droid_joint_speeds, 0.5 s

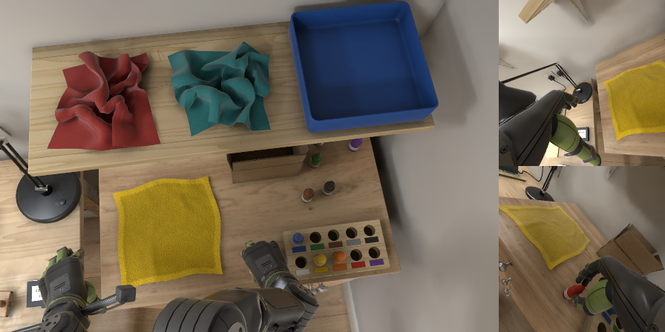R joints 134 5 136 133 -57 -52 -146, 352 -393 64, 0 0 -100, 100 -5 0, 22, tips 15 28 124, 23 65 126, 6 66 125, -10 41 66, -21 39 59. L joints 99 3 -88 92 -118 91 -92, 483 -94 178, 0 0 -100, -100 0 0, 96, tips 15 12 123, 21 -106 124, 4 -106 125, -13 -107 122, -28 -104 102. Torso joints 402. Base. Camera 283 -323 1044, 27 -17 -95, -50 -86 1

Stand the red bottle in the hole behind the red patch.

[0.00, 0.00, 0.00, 0.00, 0.00, 0.00, 0.00, 0.95, 0.000, 0.012, 0.000, 0.000, -0.017, 0.000, 0.000, -0.015, 0.000, 0.000, 0.000, 0.000, 0.000, 0.000, 0.000, 0.00, 0.00, 0.00, 0.00, 0.00, 0.00, 0.00, 0.00, 0.000, 0.000, 0.000, 0.000, 0.000, 0.000, 0.000, 0.000, 0.000, 0.000, 0.000, 0.000, 0.000, 0.000, 0.000, 0.000, 0.000, 0.000, 0.000]
